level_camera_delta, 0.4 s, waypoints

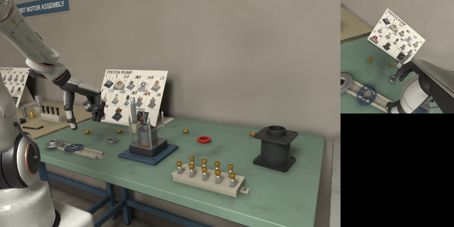R -349 303 999, 2 100 1, 57 -2 82, 85, tips 21 13 176, 33 120 178, 9 120 178, -14 57 94, -30 55 85. Base. Camera 432, -2 28 96, 100 5 0

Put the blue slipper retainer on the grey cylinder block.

R427573514500491502501t500500500i500500500m500499500r500501500l500500500 B500500500
